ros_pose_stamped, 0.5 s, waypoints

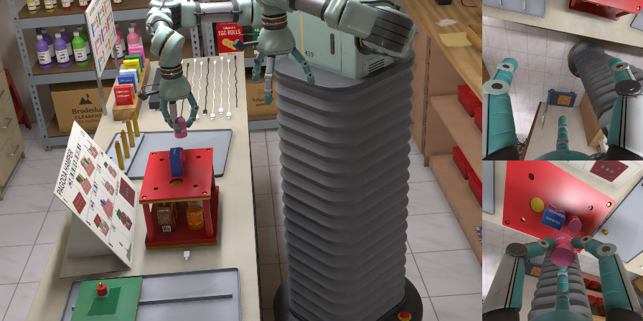R 527 -142 296, -1 0 -100, -72 -69 0, 30, tips 0 -23 147, 20 12 146, -20 12 146. L 424 164 464, 0 0 -100, 0 -100 0, 142, tips 0 82 147, 71 -41 147, -71 -41 147. Base. Camera 1465 1316 1124, -54 -69 -49, -76 65 -8
right_pose: {position: {x: 0.5269, y: -0.1424, z: 0.2956}, orientation: {x: 0.920, y: -0.393, z: -0.003, w: 0.001}}
right_gripper: {position: 0.0305}
right_thumb: {thumb_x: 0.0000, thumb_y: -0.0228, thumb_z: 0.1465}
right_index: {index_x: 0.0202, index_y: 0.0119, index_z: 0.1463}
right_middle: {middle_x: -0.0204, middle_y: 0.0116, middle_z: 0.1460}
left_pose: {position: {x: 0.4236, y: 0.1636, z: 0.4643}, orientation: {x: -1.000, y: 0.000, z: 0.001, w: 0.000}}
left_gripper: {position: 0.1421}
left_thumb: {thumb_x: 0.0000, thumb_y: 0.0820, thumb_z: 0.1466}
left_index: {index_x: 0.0711, index_y: -0.0410, index_z: 0.1465}
left_middle: {middle_x: -0.0711, middle_y: -0.0410, middle_z: 0.1465}
base: {forward: 0.0000, left: 0.0000, turn_left: 0.000}

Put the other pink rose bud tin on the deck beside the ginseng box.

right_pose: {position: {x: 0.5947, y: -0.0910, z: 0.2591}, orientation: {x: 0.932, y: -0.361, z: 0.000, w: -0.001}}
right_gripper: {position: 0.0158}
right_thumb: {thumb_x: 0.0000, thumb_y: -0.0114, thumb_z: 0.1420}
right_index: {index_x: 0.0072, index_y: 0.0029, index_z: 0.1393}
right_middle: {middle_x: -0.0065, middle_y: 0.0046, middle_z: 0.1400}
left_pose: {position: {x: 0.4238, y: 0.1648, z: 0.4641}, orientation: {x: -1.000, y: 0.000, z: 0.001, w: 0.000}}
base: {forward: 0.0000, left: 0.0001, turn_left: 0.000}
